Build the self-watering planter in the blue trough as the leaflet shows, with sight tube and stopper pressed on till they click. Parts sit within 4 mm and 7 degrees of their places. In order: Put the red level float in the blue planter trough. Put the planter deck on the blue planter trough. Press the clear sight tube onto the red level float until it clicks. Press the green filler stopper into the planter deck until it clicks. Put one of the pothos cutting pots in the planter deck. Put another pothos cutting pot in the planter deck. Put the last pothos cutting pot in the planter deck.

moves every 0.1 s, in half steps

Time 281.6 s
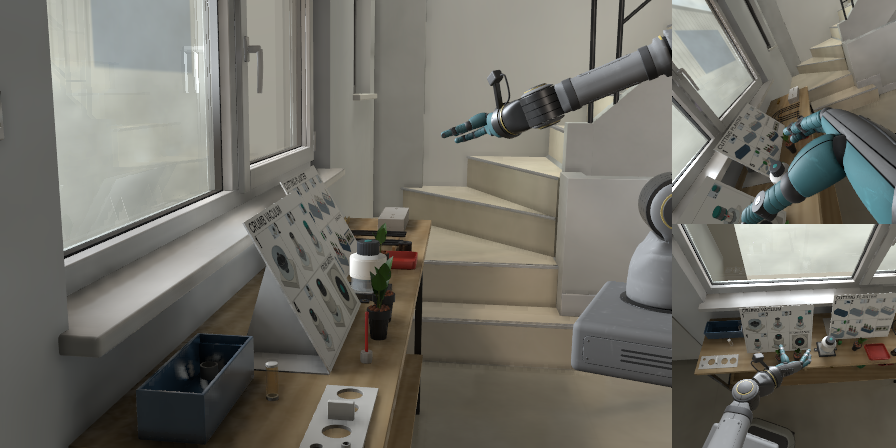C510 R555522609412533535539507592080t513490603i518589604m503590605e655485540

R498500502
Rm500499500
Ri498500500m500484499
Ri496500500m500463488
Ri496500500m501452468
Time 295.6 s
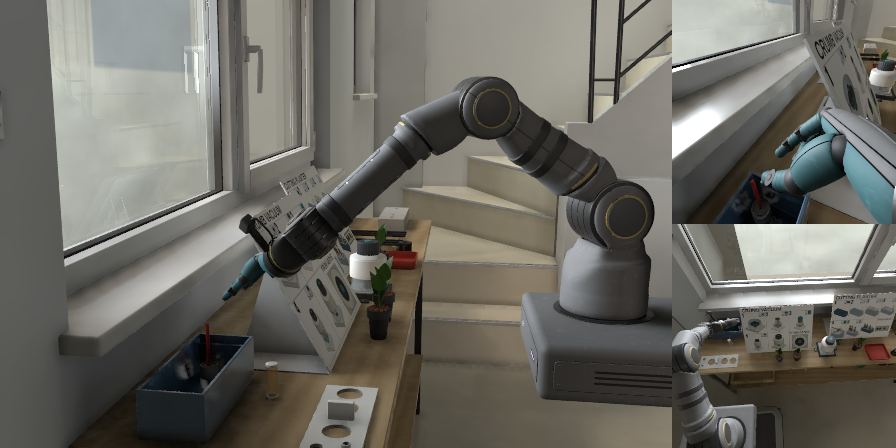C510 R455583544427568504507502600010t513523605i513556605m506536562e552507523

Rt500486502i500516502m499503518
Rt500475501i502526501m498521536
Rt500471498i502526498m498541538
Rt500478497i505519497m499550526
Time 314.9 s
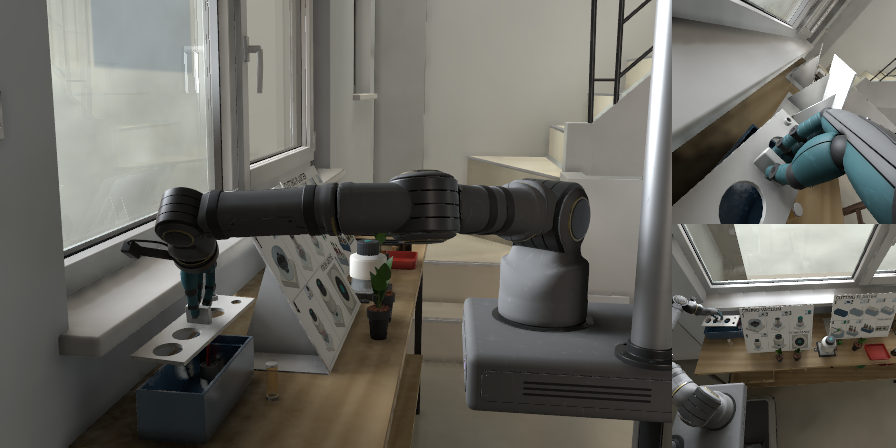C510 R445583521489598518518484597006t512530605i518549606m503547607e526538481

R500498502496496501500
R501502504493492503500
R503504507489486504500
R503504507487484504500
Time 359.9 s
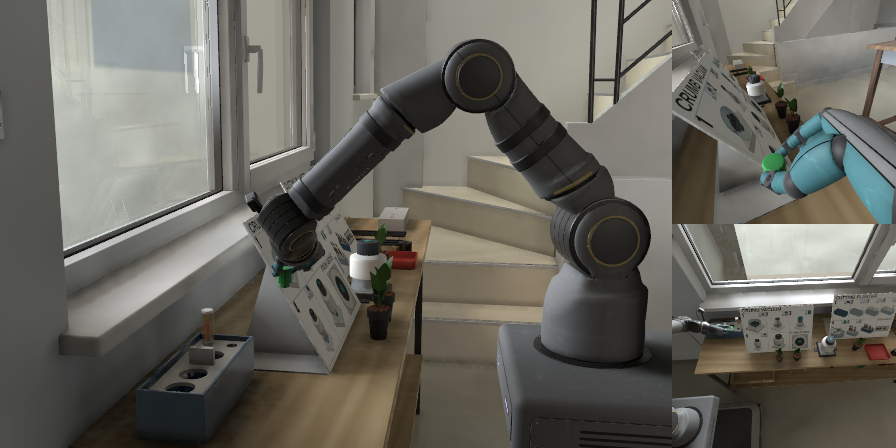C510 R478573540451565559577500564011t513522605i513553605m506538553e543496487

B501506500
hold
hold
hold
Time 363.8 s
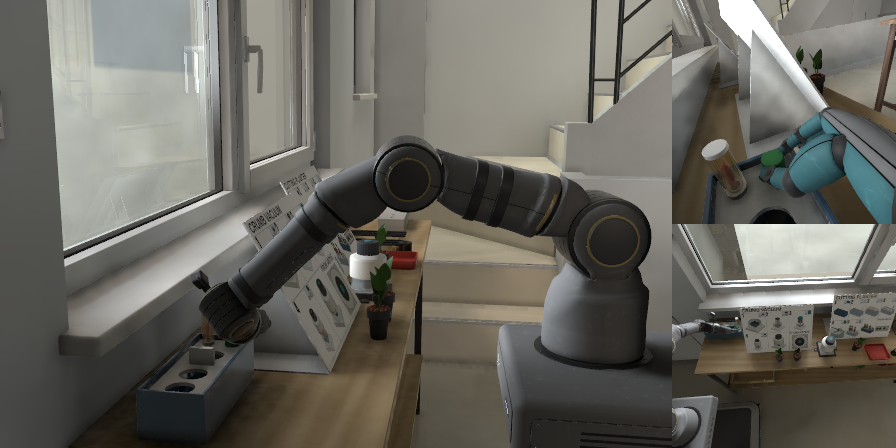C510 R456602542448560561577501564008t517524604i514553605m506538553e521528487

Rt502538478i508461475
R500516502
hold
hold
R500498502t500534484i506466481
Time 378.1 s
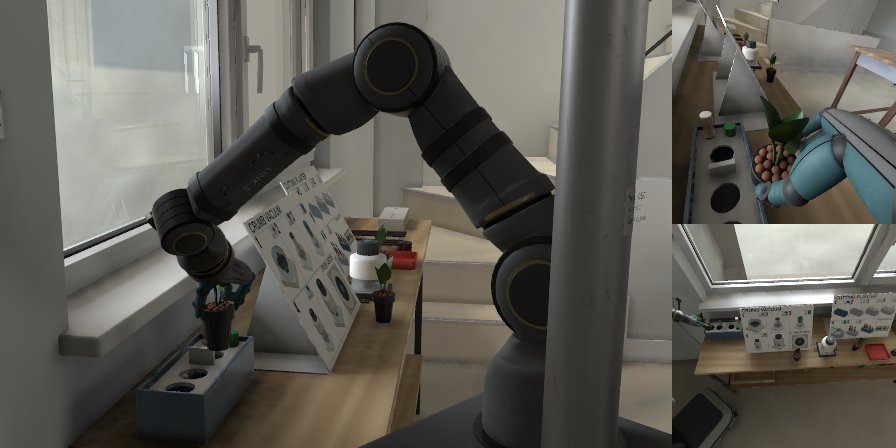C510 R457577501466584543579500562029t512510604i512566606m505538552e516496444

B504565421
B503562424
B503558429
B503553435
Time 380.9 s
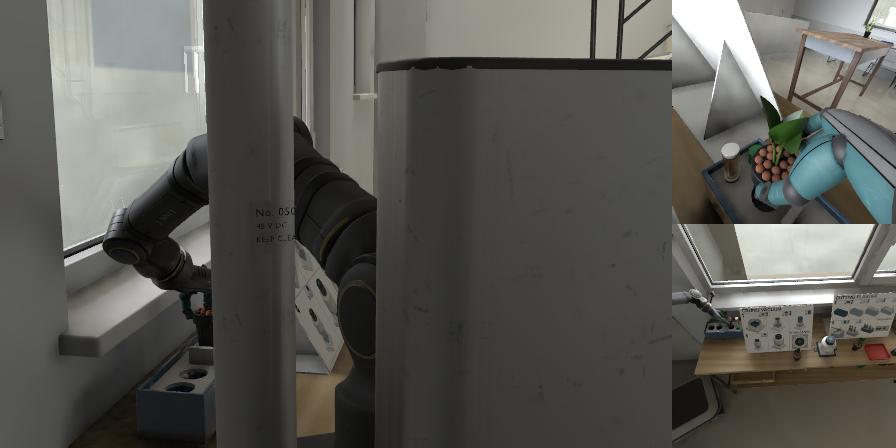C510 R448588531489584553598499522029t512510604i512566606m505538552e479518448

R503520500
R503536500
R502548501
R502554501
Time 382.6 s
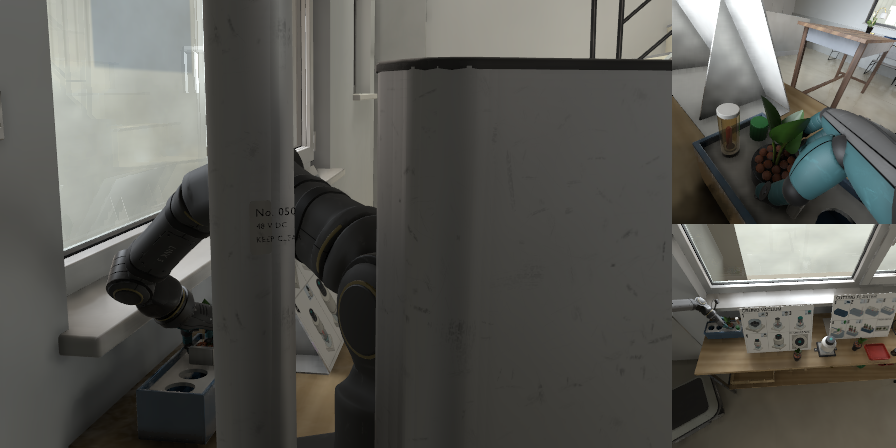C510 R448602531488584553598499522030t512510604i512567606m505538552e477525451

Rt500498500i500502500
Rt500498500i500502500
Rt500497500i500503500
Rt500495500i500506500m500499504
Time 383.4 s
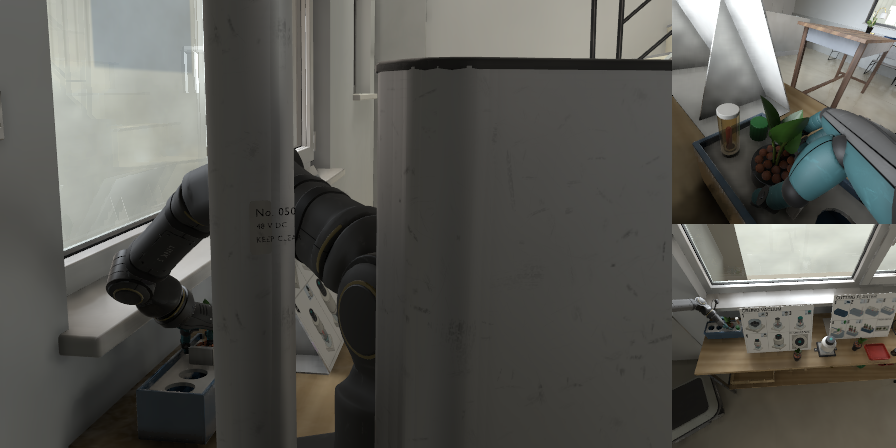C510 R448602531488584553598499522038t512505604i512574606m505537558e477525451

R509456472m500499504
R516424447
R527402422502502501500
R550394418504506501500m500500501
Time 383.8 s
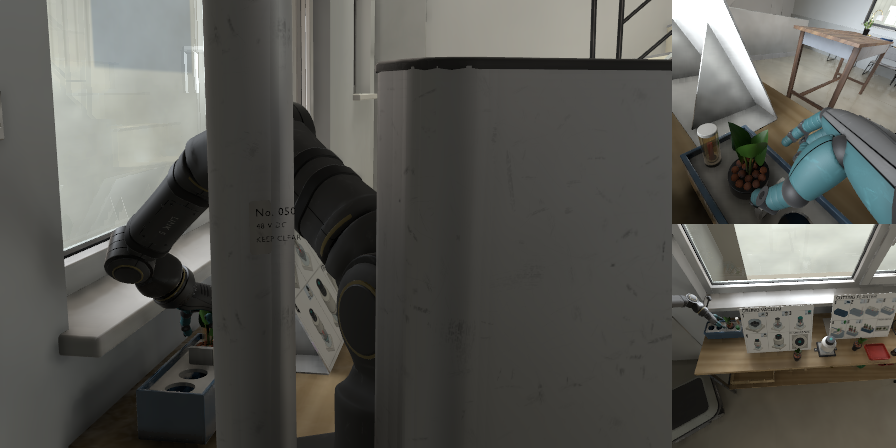C510 R450590522488583554598500522038t513504604i512574606m505536562e480514446

R577396428509510502500
R607416443512514501500
R632448452514516501500
R646476453516516502500
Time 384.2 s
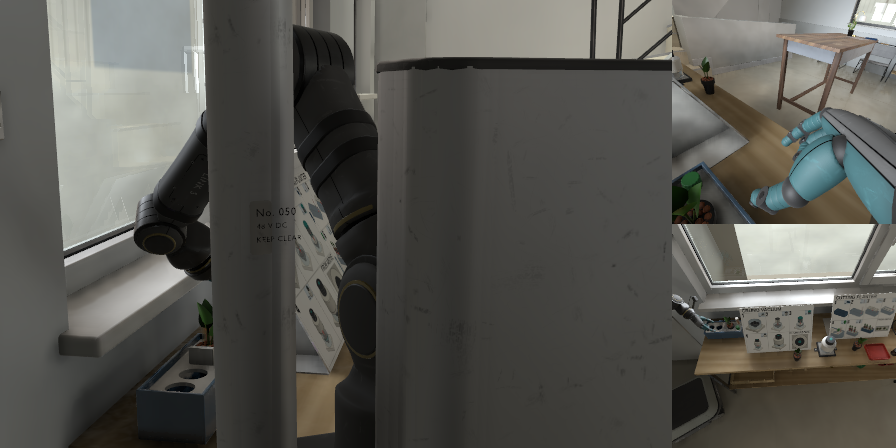C510 R467578512491579561599499515038t513504604i512574606m505536562e490497436

R655494452516518502500
R648500455515518504500
R632502460513516503500
R596502470509512502500
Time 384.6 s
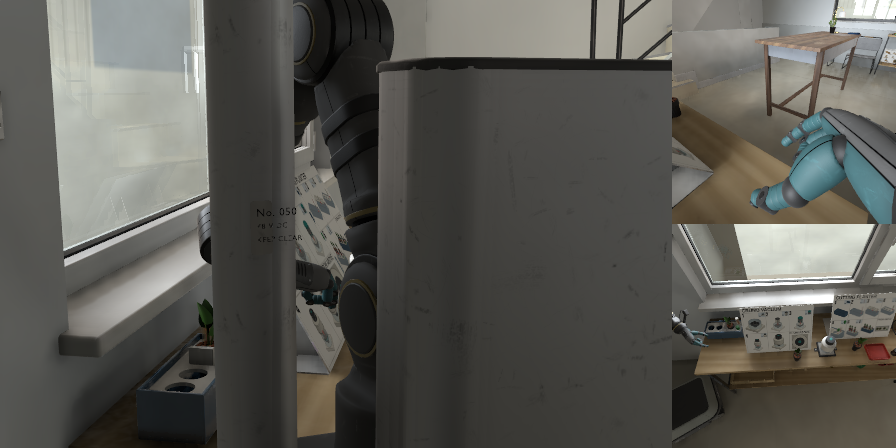C510 R491577505495573568600500507038t513504604i512574606m505536562e499489427

R558502484
hold
hold
hold
hold
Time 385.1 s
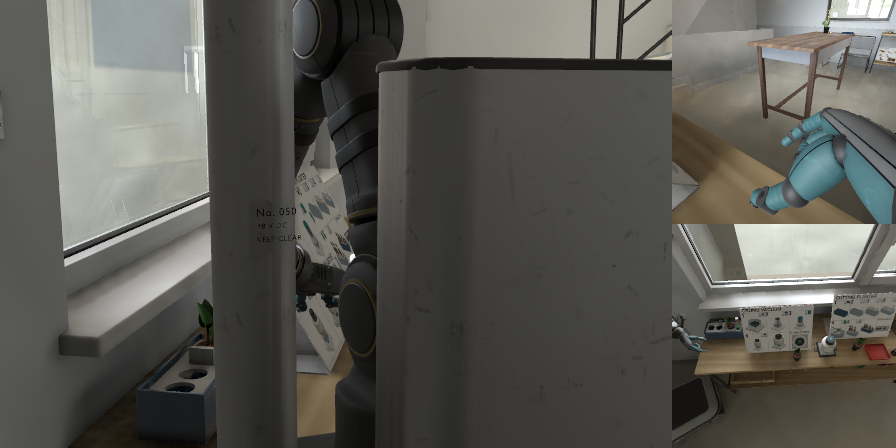C510 R495577504497572569600500504038t513504604i512574606m505536562e501488425

R500500500
hold
B500499502
B500495508
B500488517
B501482526
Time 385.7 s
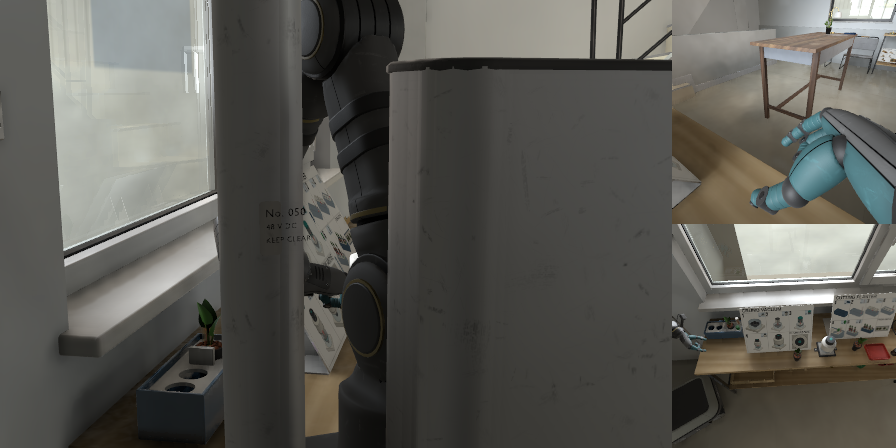C510 R494577504495572569600500507038t513504604i512574606m505536562e502488426

B501476535
B501470544
B501464552
B502459560
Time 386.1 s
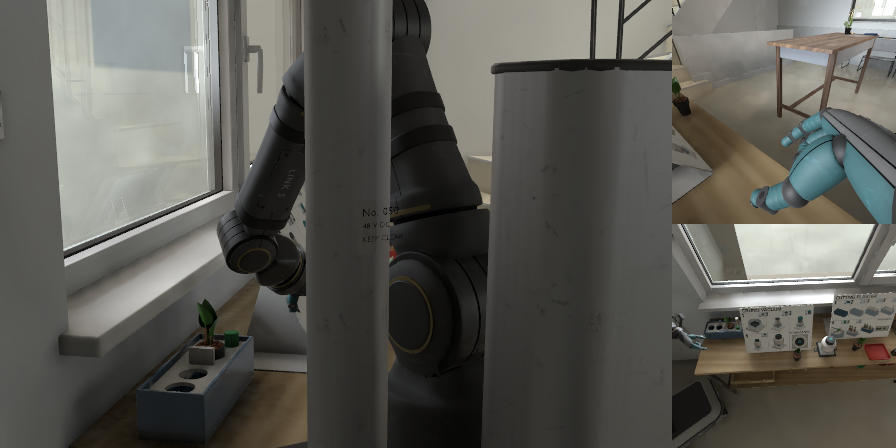C510 R492577504487572568598500519038t513504604i512574606m505536562e509488427

B503455566
B504451572
B504448576
B504446580
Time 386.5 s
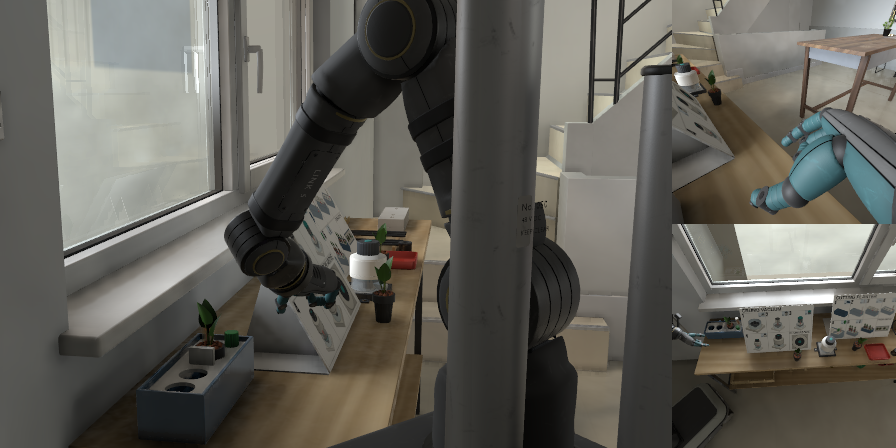C510 R487577504473572564592500538038t513504604i512574606m505536562e519488433

B504444583
B505442585
B505442586
B505442586
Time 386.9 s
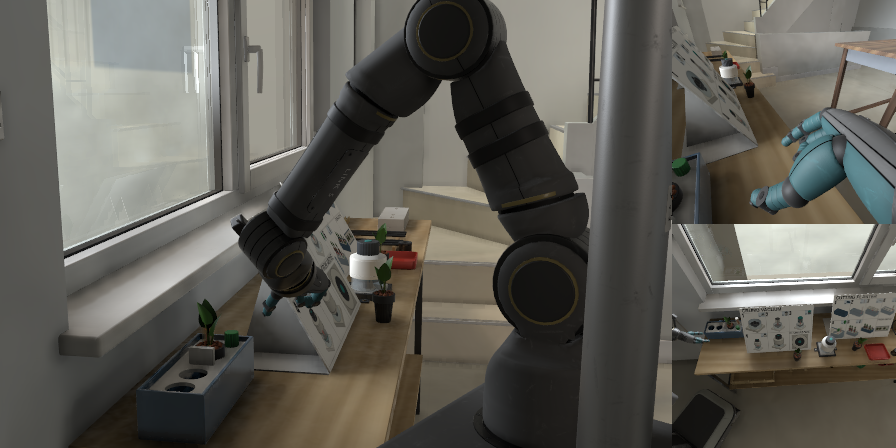C510 R481577503459572555580500560038t513504604i512574606m505536562e530488441

B504443584
B504445581
B504447578
B504450574
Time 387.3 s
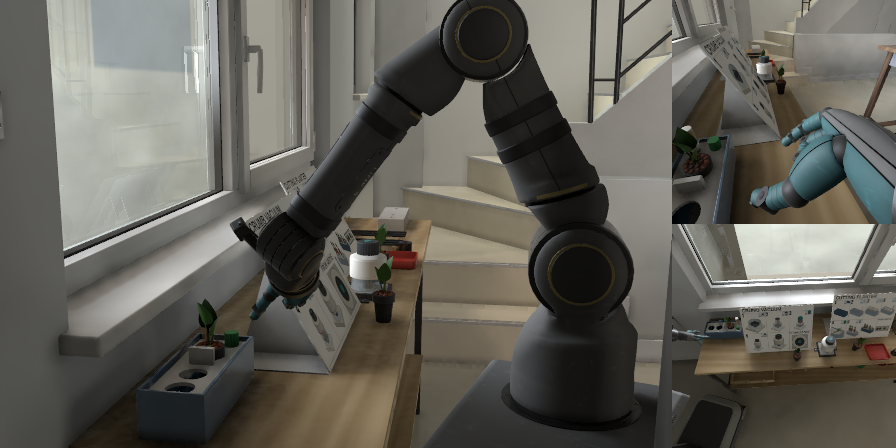C510 R476577500447572544564500577038t513504604i512574606m505536562e538488452

B503454568
B502458561
B502463554
B502468547
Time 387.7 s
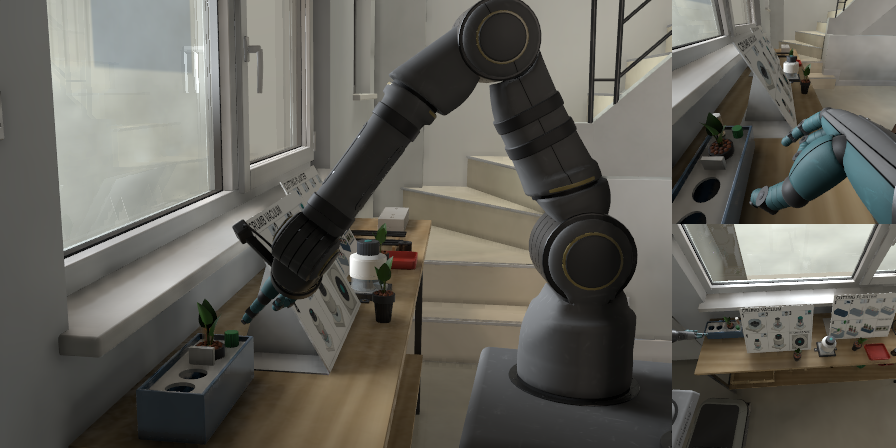C510 R473577498440572534549500587038t513504604i512574606m505536562e543488461

B501474539
B500480530
B500486521
B500492511
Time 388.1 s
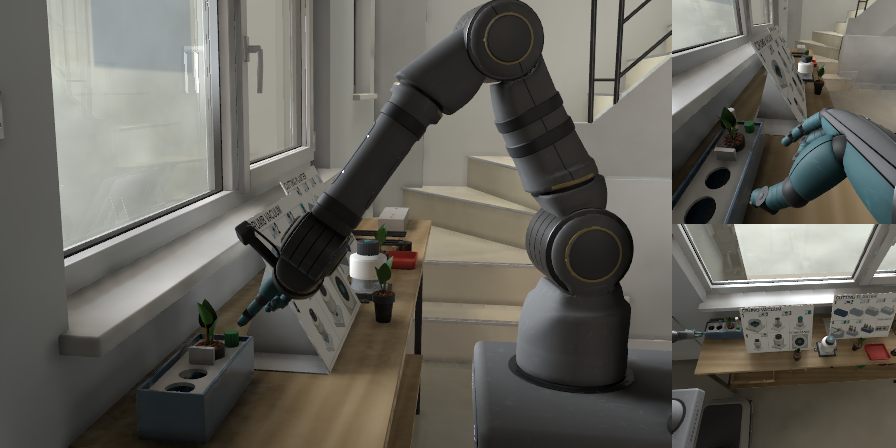C510 R471577496437572528540500591038t513504604i512574606m505536562e544488466

hold
hold
hold
hold
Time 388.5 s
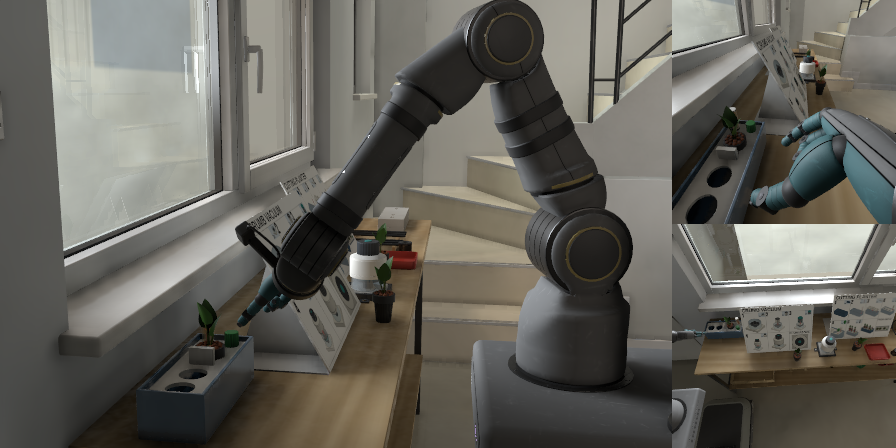C510 R471577496437572527540500592038t513504604i512574606m505536562e544488466

hold
R519502538500504500500t500495500i501505500
R537504579500510500500
R558504620500516500500
R566504638500518500500
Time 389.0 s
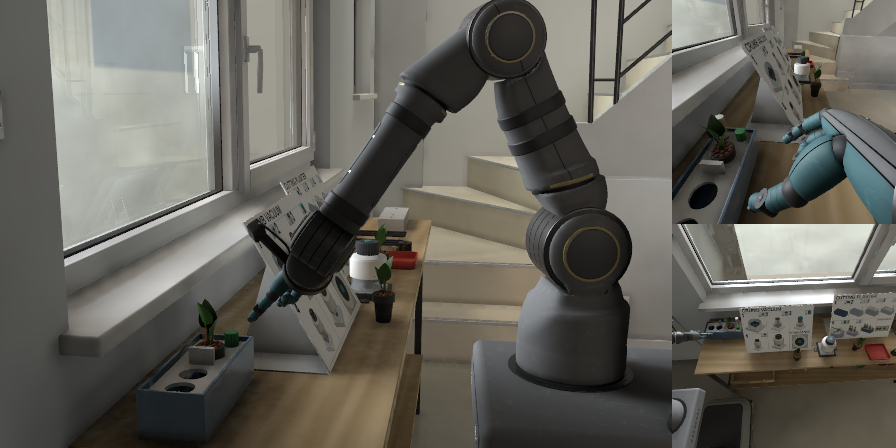C510 R476578506438572530544500590045t513500604i513579606m505536562e546487468

R573506647500518500500
R576506650500520500500
R578506652500520500500
R576506652500520500500
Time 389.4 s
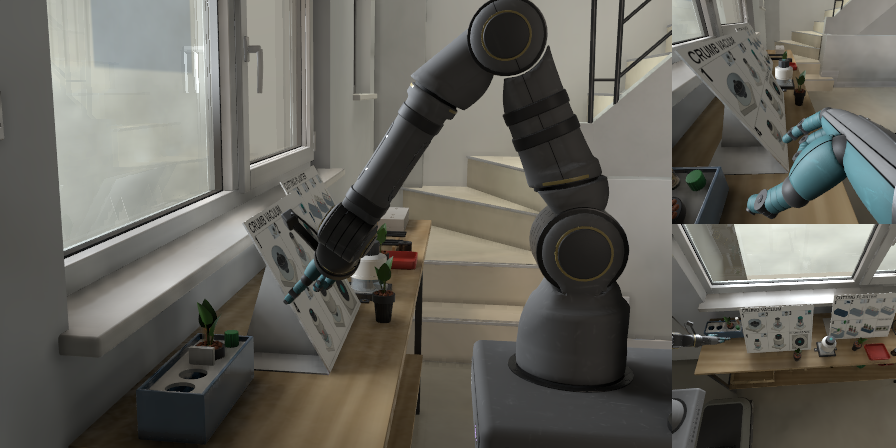C510 R488579530441572537553500585046t513499604i513579606m505536562e549486473

R576508652500520500500
R576506652500520500500
R576506652500520500500
R576506652502520500500
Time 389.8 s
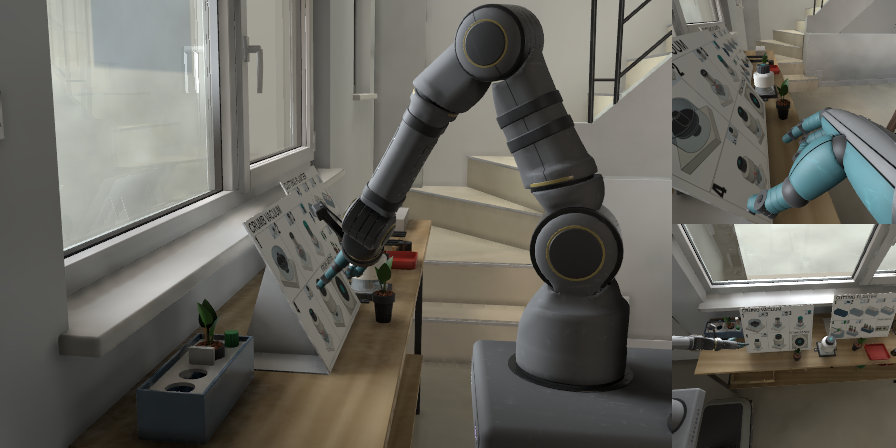C510 R500580555446572542562501578046t513499604i513579606m505536562e548487480

R575506654502520500500
R575506654502520500500
R573506653500520500500
R573506653500520500500
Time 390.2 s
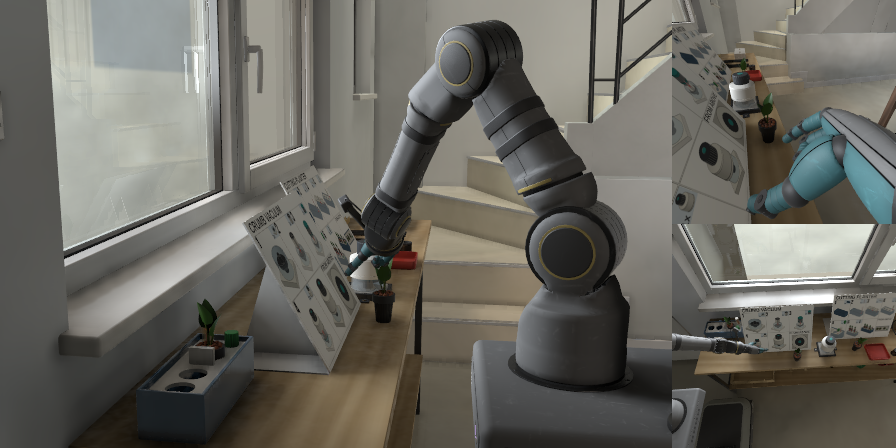C510 R513581580451572549571501571046t513499604i513579606m505536562e543492490

R573506653500520498500
R572510651502518498500
R568534640502516500500
R557562624502514500500
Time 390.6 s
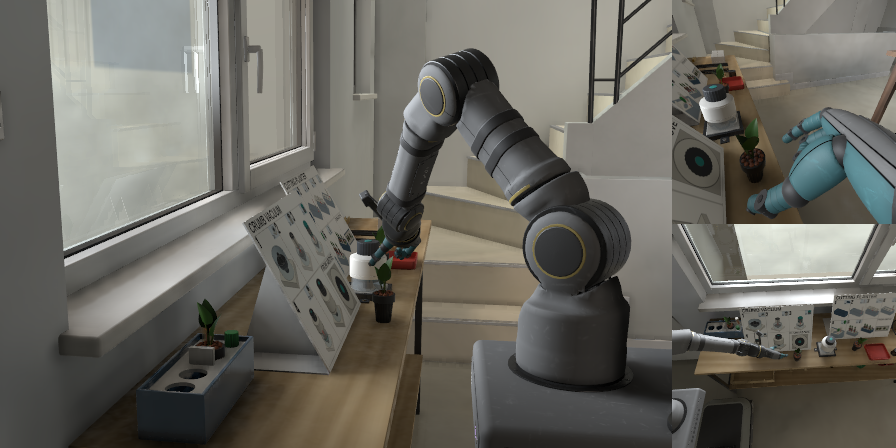C510 R524583602456573553577500564046t513499604i513579606m505536562e539502503

R541588590
R524596556
R509572526
R502540511
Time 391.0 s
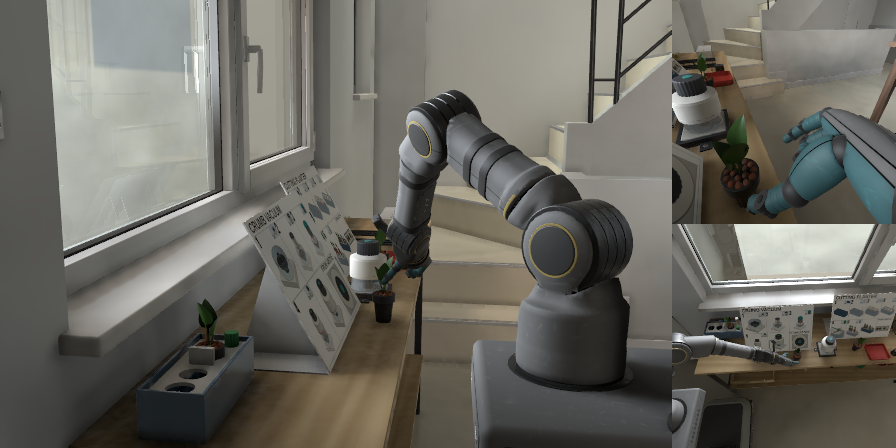C510 R531596617459572555580500560046t513499604i513579606m505536562e537515514

hold
R498504500
hold
hold
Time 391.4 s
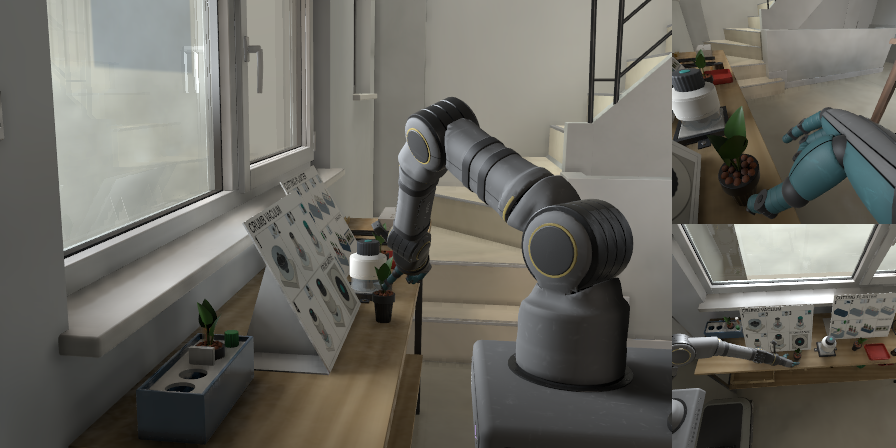C510 R532599618459572556580500560046t513499604i513579606m505536562e537517515

hold
hold
R496500499
hold
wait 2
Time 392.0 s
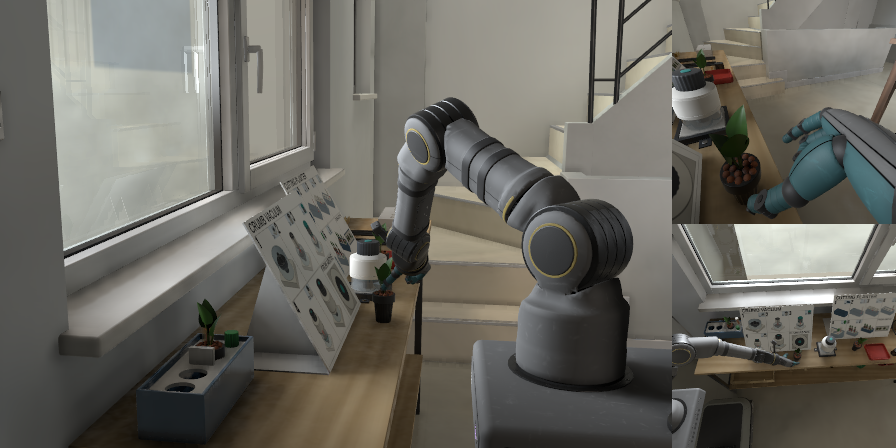C510 R531599617459572556580500560046t513499604i513579606m505536562e536517515

R487514516
R475528532
R465538542
R465538542
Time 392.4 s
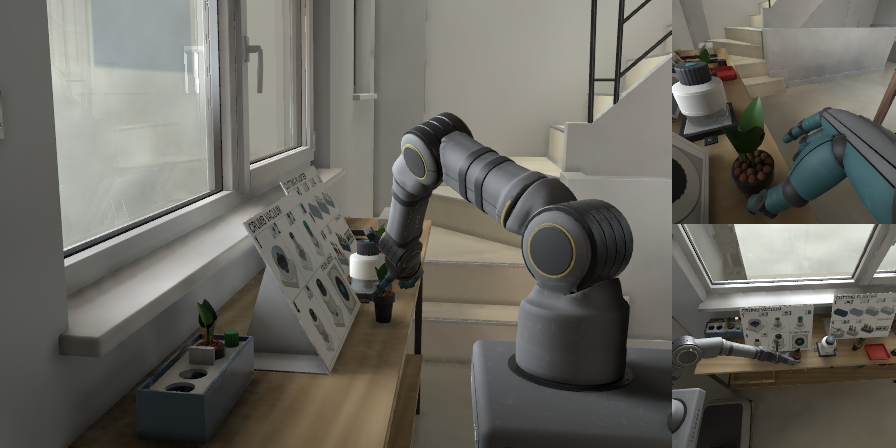C510 R527604622459572556580500560046t513499604i513579606m505536562e535522517

R470532537
R478524528
R486514518
hold
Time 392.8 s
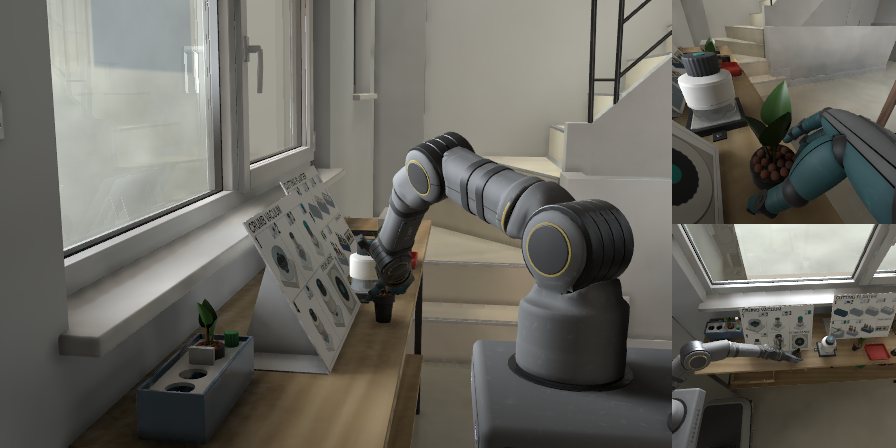C510 R524608626459572555580500560046t513499604i513579606m505536562e538529522

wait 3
Rt500505500i500497499
hold
Rt500505500i500496500
Rt500505500i500494500
Rt500504500i500493500
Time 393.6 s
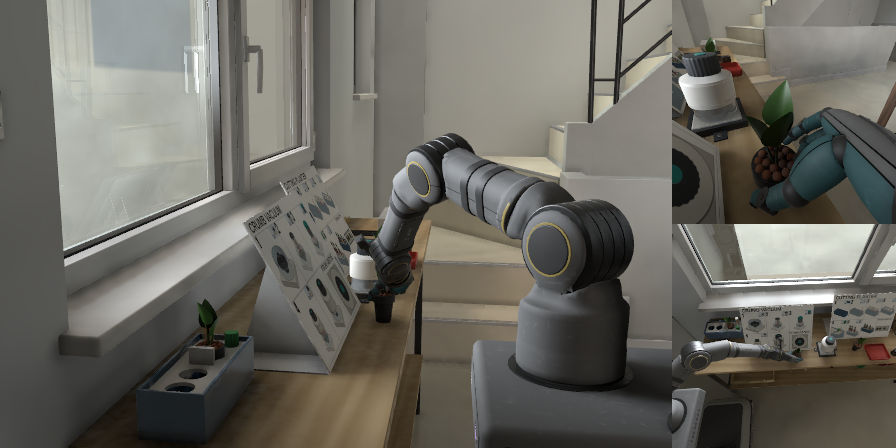C510 R524608627459572556580500560038t513504604i513575605m505536562e538530522

Rt500504500
Rt499504500i499495500
Rt500503500i499495500
Rt500504500i499495500
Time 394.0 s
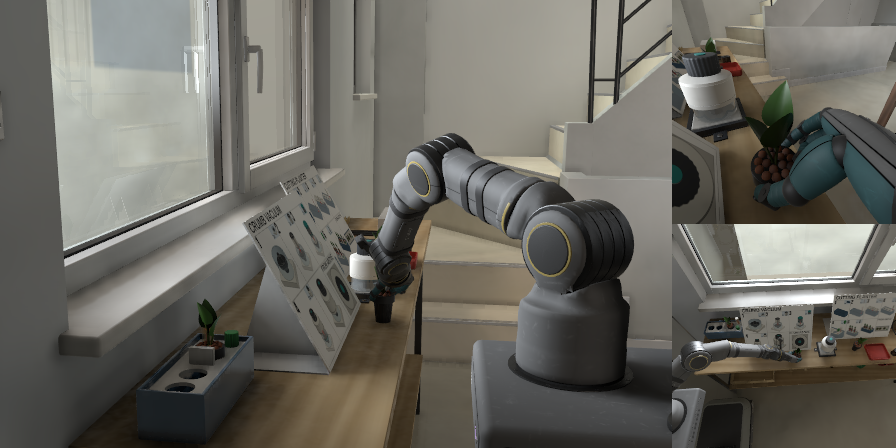C510 R524608627459572556580500560030t512509604i513567605m505536562e538530522

Rt500499500i500499500
Rt500503500i500497500
Rt500508499i501492499m500500498
Rt500510499i501491499m500500497
Rt500511499i501490499
R498480500i501490499m500500497
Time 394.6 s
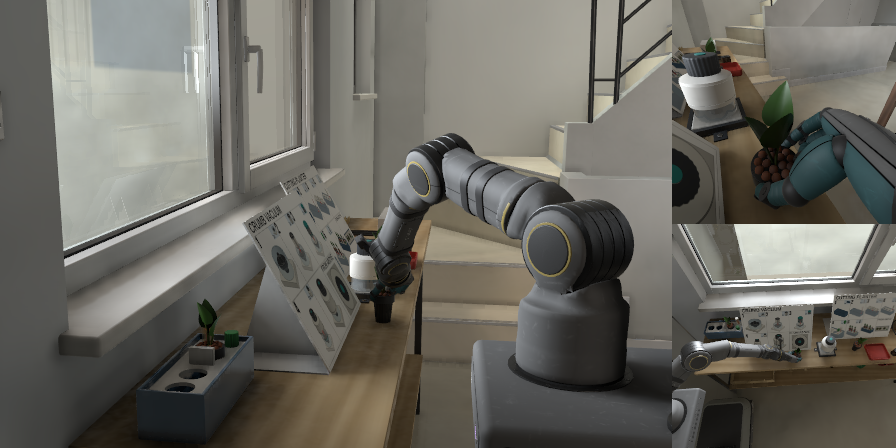C510 R524608627459572556580500560029t512510604i513566605m505537560e538530522

R498442498t501511499m500500497
R494400491
R488366477
R478356455m500500497
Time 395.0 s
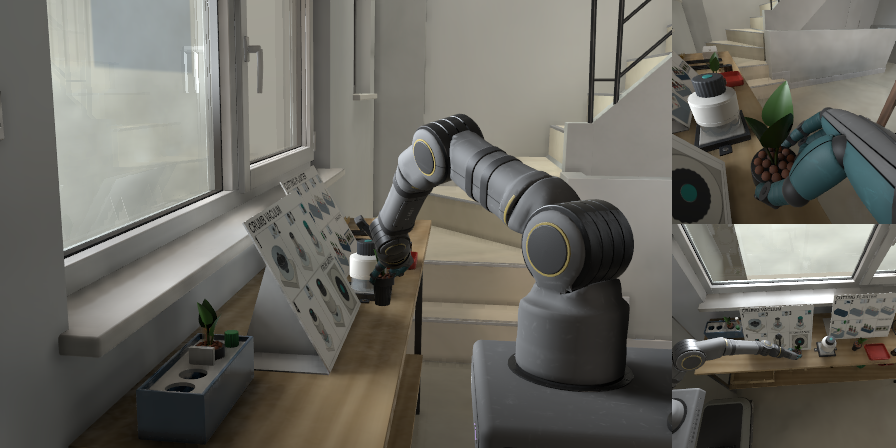C510 R523595626459572556580500560028t512510604i513566605m505537557e540520519

R467362430500502500500
R453392401
R439434376m500500498
R431468358
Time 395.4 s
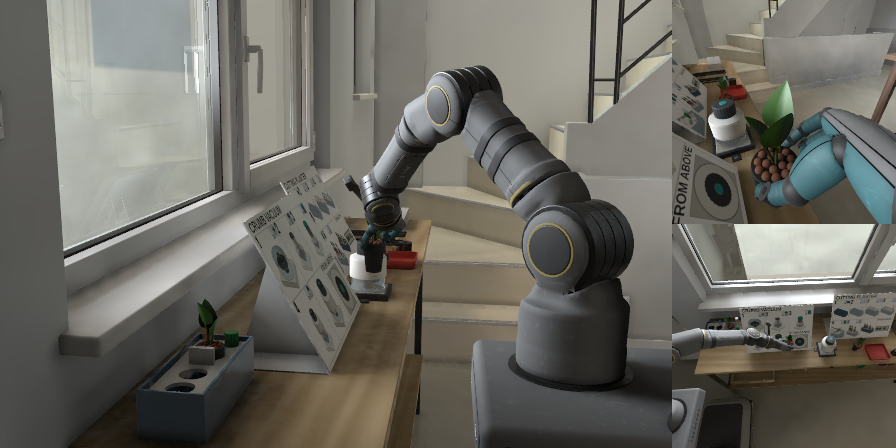C510 R517576612459572556581500559028t512510604i513566605m505537554e543503507

R428488349
R427496347498502500500m500501499
R427500347
R427502347
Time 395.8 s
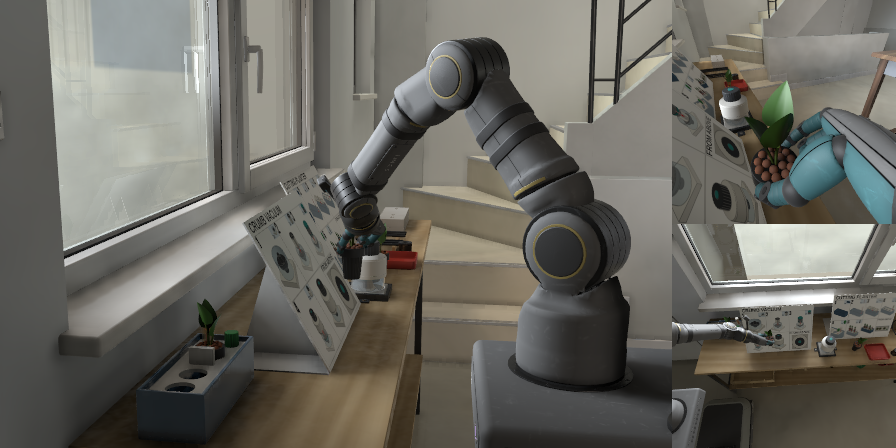C510 R505574587459572556581500559029t512510604i513566605m505537553e541495494

R425502346
R427500347
R427500347500502500500
R427500345
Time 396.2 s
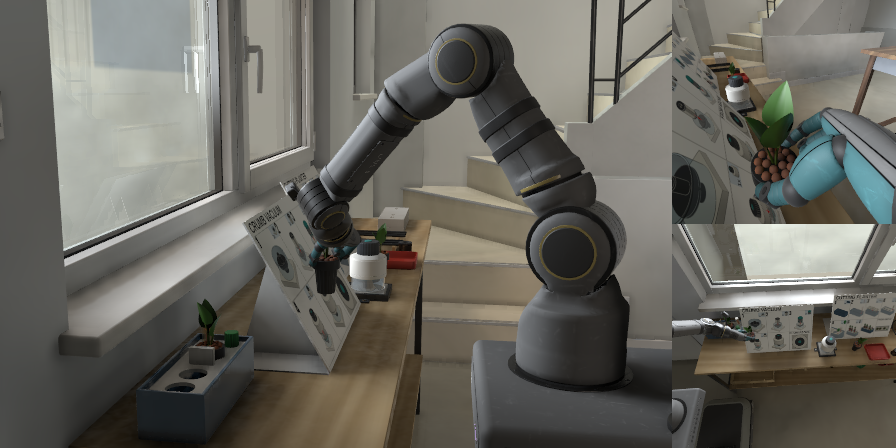C510 R493574563459572556581500558029t512510604i513566605m505538553e541492485

R425502344
R425500346
R425502346498502500500
R427500347
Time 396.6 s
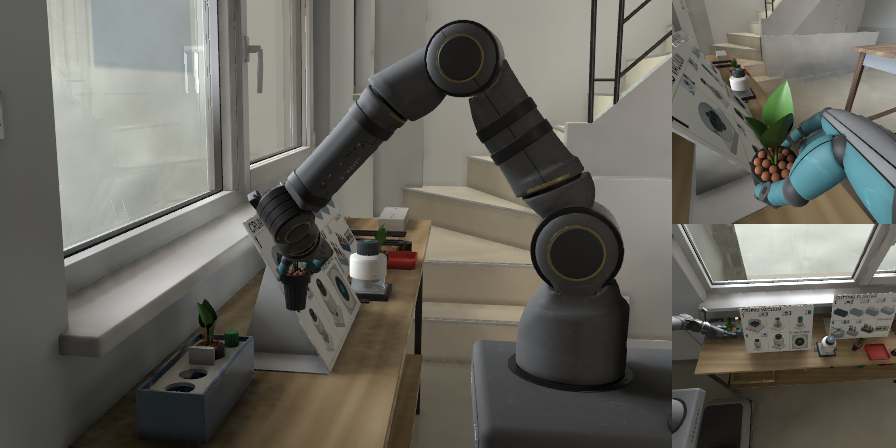C510 R481574538460572557582500558029t512510604i513566605m505538553e537492479

R427502347
R416504361
R395510385500502500500
R376524424
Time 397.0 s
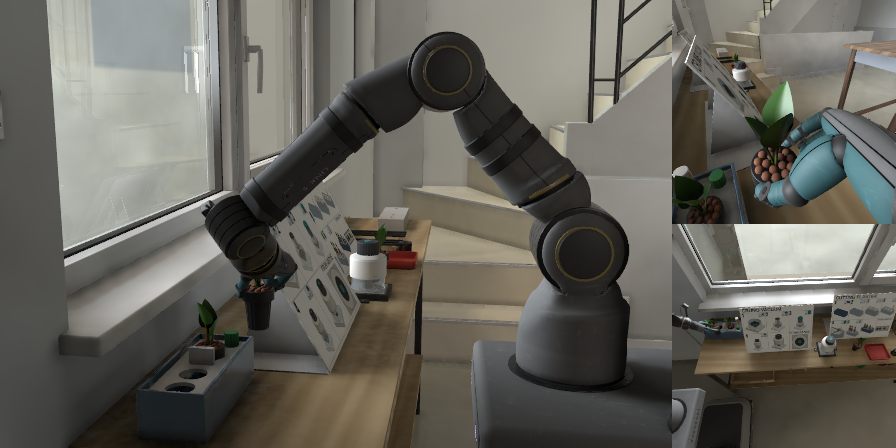C510 R467575514460572557582500557029t512510604i513566605m505538553e529498473

R368540467
R384550497
R413556509
R447546510
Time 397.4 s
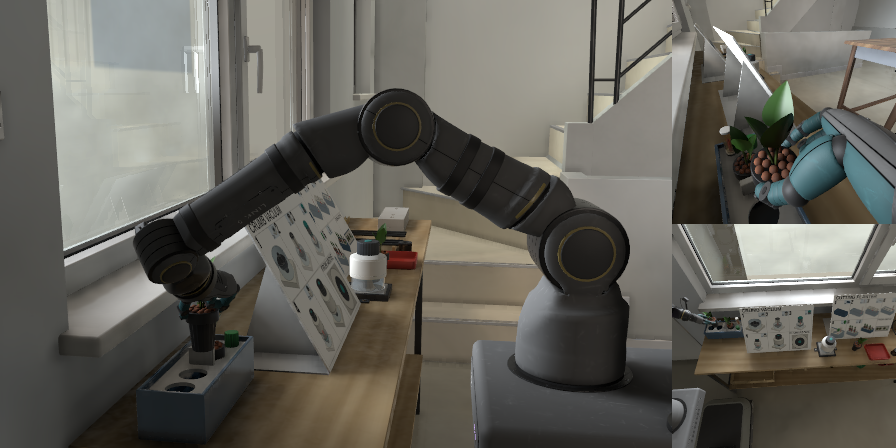C510 R448582510461572557583500556029t512510604i513566605m505538553e515514472

R474530507
hold
R497504504500498500500
hold
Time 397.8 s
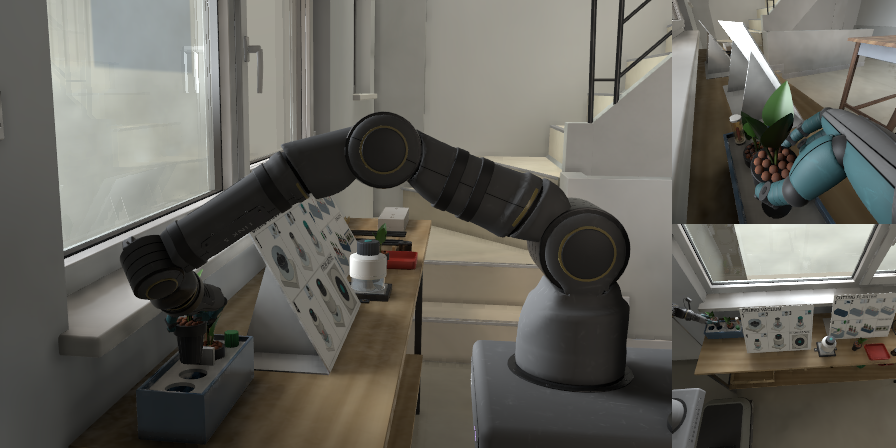C510 R445586511461572557583500557029t512510604i513566605m505538553e512519471

hold
R502510502502500500500
R502522500502500498500
R502542500
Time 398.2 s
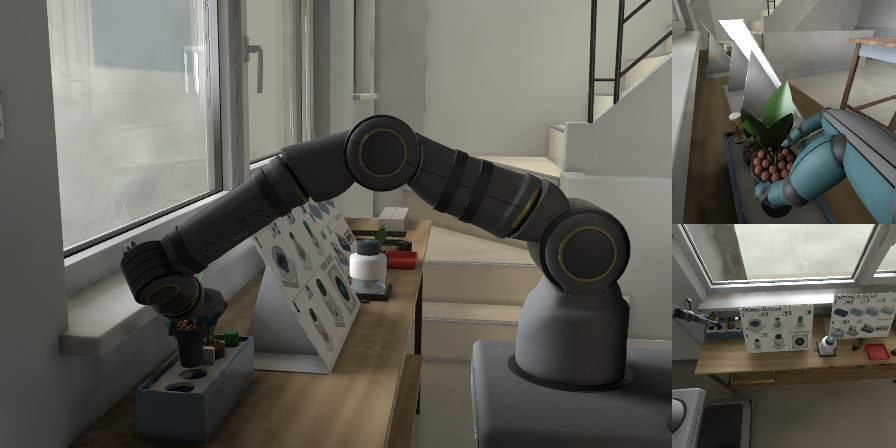C510 R445588511461572558582499557029t512510604i513566605m505538553e512520471

R502554500
R502562500
R500562500
R500554500
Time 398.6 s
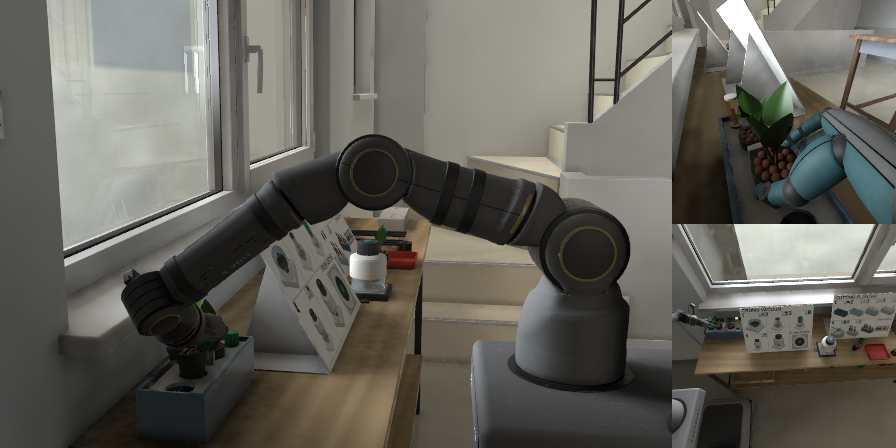C510 R445598511461572558582499557029t512510604i513566605m505538553e510526471

R500542502
hold
hold
R500502500
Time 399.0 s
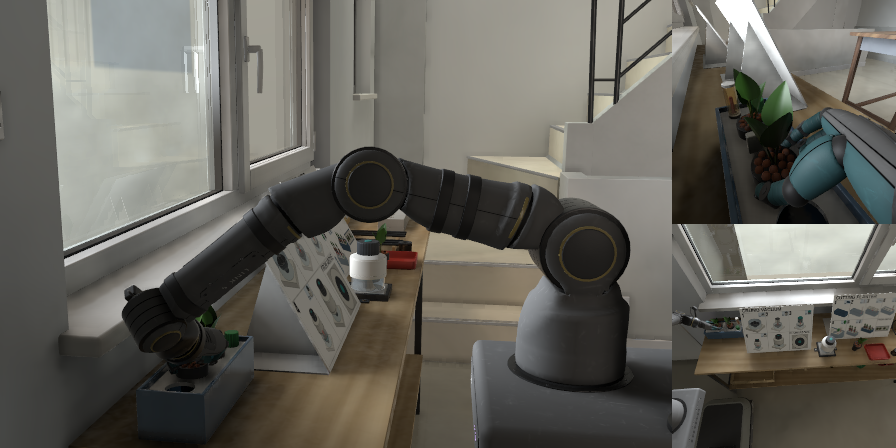C510 R445602511461572558582499557029t512510604i513566605m505538553e509529471

hold
hold
hold
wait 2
R502500500
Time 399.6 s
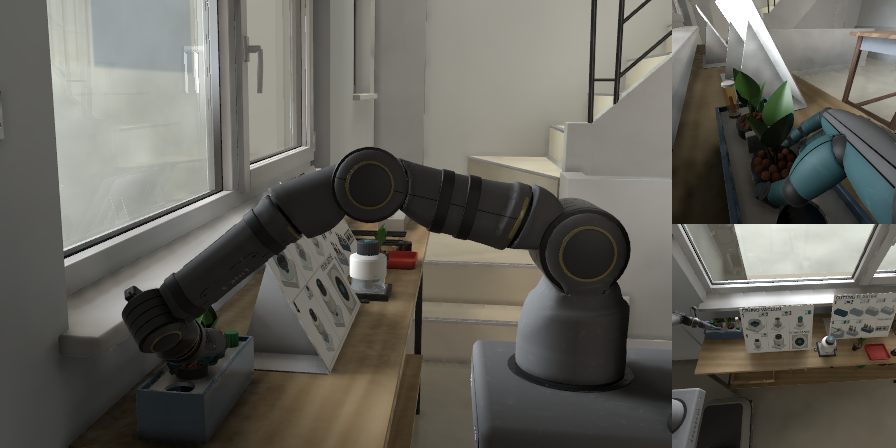C510 R445602511461572558582499557029t512510604i513566605m505538553e509529471

hold
hold
R502498502
hold
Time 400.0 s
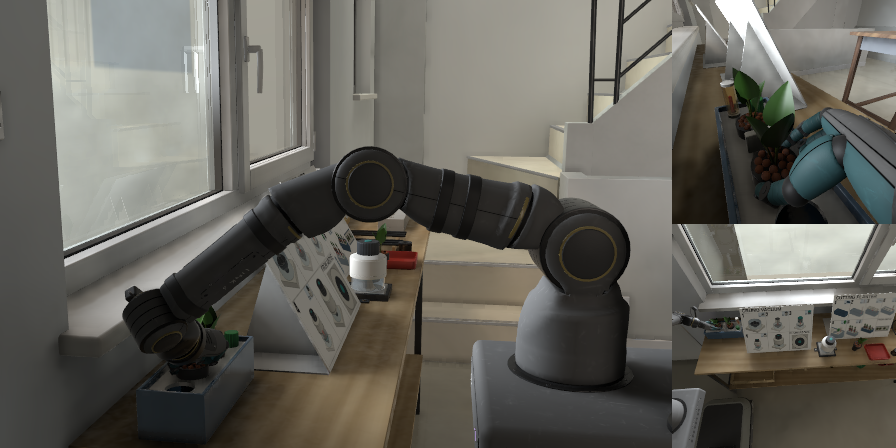C510 R445602511461572558582499557029t513510604i513566605m505538553e509529471

hold
hold
Rt500505500i501495500
Rt499500500i500499500
